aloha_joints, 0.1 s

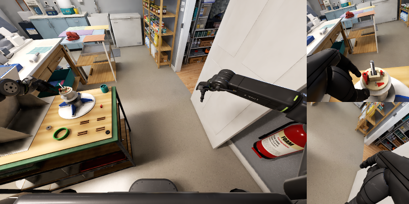R joints 84 61 -92 103 -123 58 -128, 575 -278 154, 0 0 -100, 100 0 0, 61, tips 13 -11 103, 12 89 104, 6 37 62, -8 34 56, -18 32 50. L joints 110 82 -121 78 90 -30 43, 567 562 199, 35 -32 -88, -79 -61 -9, 15, tips 12 -20 104, 13 -59 106, 6 -37 62, -8 -34 55, -18 -33 50. Torso joints 772. Base. Head 0 49. Camera 132 1 589, 66 0 -75, 0 -100 0
[1.922, 1.436, -2.109, 1.360, 1.579, -0.531, 0.758, 0.19, 0.012, -0.020, 0.104, 0.013, -0.059, 0.106, 0.006, -0.037, 0.062, -0.008, -0.034, 0.055, -0.018, -0.033, 0.050, 1.475, 1.068, -1.606, 1.805, -2.144, 1.019, -2.231, 0.76, 0.013, -0.011, 0.103, 0.012, 0.089, 0.104, 0.006, 0.037, 0.062, -0.008, 0.034, 0.056, -0.018, 0.032, 0.050, 0.772, 0.000, 0.000, 0.000, -0.002, 0.848]

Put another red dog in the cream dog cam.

[1.942, 1.442, -2.088, 1.365, 1.573, -0.571, 0.755, 0.18, 0.013, -0.021, 0.104, 0.012, -0.059, 0.106, 0.006, -0.037, 0.062, -0.008, -0.034, 0.055, -0.018, -0.033, 0.050, 1.475, 1.068, -1.606, 1.805, -2.144, 1.019, -2.231, 0.76, 0.013, -0.011, 0.103, 0.012, 0.089, 0.104, 0.006, 0.037, 0.062, -0.008, 0.034, 0.055, -0.018, 0.032, 0.049, 0.772, 0.000, 0.000, 0.000, 0.000, 0.848]
